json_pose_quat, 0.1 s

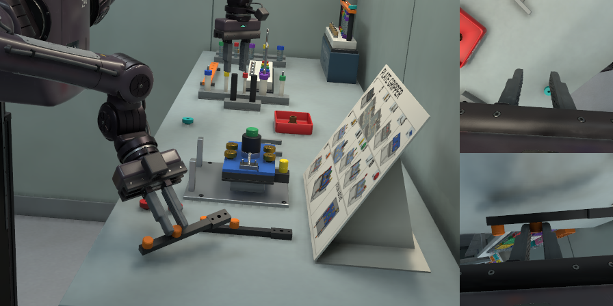R 447 -408 57, 57 -48 -66, 73 66 15, 16. L 441 303 182, 0 0 -100, -74 -67 0, 36. Base. Camera 653 -1411 525, -12 94 -32, 99 14 6
{"right": {"position": [0.447, -0.408, 0.057], "rotation": [0.400, 0.399, 0.819, -0.101], "gripper": 0.016}, "left": {"position": [0.441, 0.303, 0.182], "rotation": [0.001, -0.915, 0.403, 0.000], "gripper": 0.036}, "base": [0.000, 0.000, 0.000]}

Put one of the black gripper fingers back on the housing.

{"right": {"position": [0.448, -0.422, 0.047], "rotation": [0.453, 0.335, 0.809, -0.169], "gripper": 0.000}, "left": {"position": [0.441, 0.303, 0.183]}}
